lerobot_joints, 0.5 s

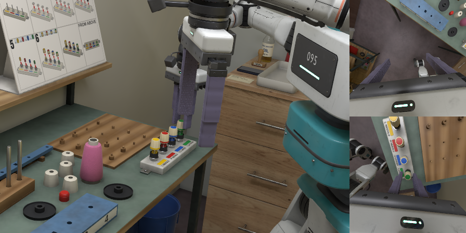R joints 103 83 -109 128 -93 84 -165, 332 -350 82, 0 0 -100, 50 -87 0, 35. L joints 136 39 -121 76 -57 99 -150, 496 290 342, 0 0 -100, 0 -100 0, 128. Torso joints 343. Camera 775 1157 696, -25 -90 -36, -97 23 11
{"right_j1.pos": 103.0, "right_j2.pos": 82.9, "right_j3.pos": -109.4, "right_j4.pos": 127.8, "right_j5.pos": -92.5, "right_j6.pos": 84.0, "right_j7.pos": -165.3, "right_grip.pos": 27, "left_j1.pos": 135.8, "left_j2.pos": 38.9, "left_j3.pos": -120.9, "left_j4.pos": 75.8, "left_j5.pos": -57.2, "left_j6.pos": 99.4, "left_j7.pos": -150.0, "left_grip.pos": 100, "t1.pos": 343.1}

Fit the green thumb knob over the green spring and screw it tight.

{"right_j1.pos": 102.8, "right_j2.pos": 83.0, "right_j3.pos": -109.2, "right_j4.pos": 127.8, "right_j5.pos": -92.5, "right_j6.pos": 84.0, "right_j7.pos": -162.3, "right_grip.pos": 0, "left_j1.pos": 135.8, "left_j2.pos": 38.9, "left_j3.pos": -120.9, "left_j4.pos": 75.8, "left_j5.pos": -57.2, "left_j6.pos": 99.4, "left_j7.pos": -150.0, "left_grip.pos": 100, "t1.pos": 343.1}
